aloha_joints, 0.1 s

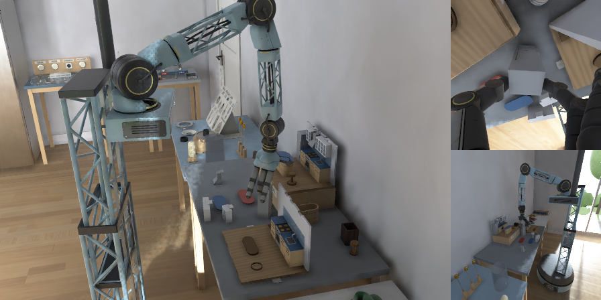R joints -23 63 -3 114 50 11 86, 524 196 148, -12 6 -99, -42 -91 -1, 50, tips 0 -38 175, 30 116 164, 0 35 178, -30 115 164. Torso joints 896. Base. Camera 301 -1463 1046, 3 92 -40, 100 -5 -3
[-0.395, 1.107, -0.055, 1.995, 0.874, 0.199, 1.498, 0.33, 0.000, -0.038, 0.175, 0.030, 0.116, 0.164, 0.000, 0.035, 0.178, -0.030, 0.115, 0.164, 0.896, 0.000, 0.000, 0.000]

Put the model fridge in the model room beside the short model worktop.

[-0.402, 1.090, -0.063, 2.006, 0.872, 0.208, 1.503, 0.23, 0.000, -0.024, 0.173, 0.030, 0.108, 0.170, 0.000, 0.015, 0.172, -0.030, 0.107, 0.169, 0.896, 0.000, 0.000, 0.000]
